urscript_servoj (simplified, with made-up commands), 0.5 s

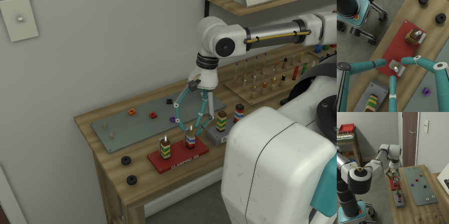R joints 67 67 -80 128 82 -77 67, 444 -225 89, -2 21 -98, 99 -11 -4, 37, tips 0 -22 199, 24 13 200, -23 13 200. Torso joints 418. Camera -102 308 748, 61 -49 -62, -63 -78 -1
servoj([1.1695, 1.1670, -1.3916, 2.2425, 1.4356, -1.3398, 1.1657])
rq_move(201)
set_thumb([0.000, -0.022, 0.199])
set_index([0.024, 0.013, 0.200])
set_middle([-0.023, 0.013, 0.200])
set_torso([0.418])

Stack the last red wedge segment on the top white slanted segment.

servoj([1.2766, 0.9208, -1.4147, 1.9096, 1.4277, -1.4729, 1.0977])
rq_move(204)
set_thumb([0.000, -0.023, 0.199])
set_index([0.021, 0.012, 0.200])
set_middle([-0.021, 0.012, 0.199])
set_torso([0.419])
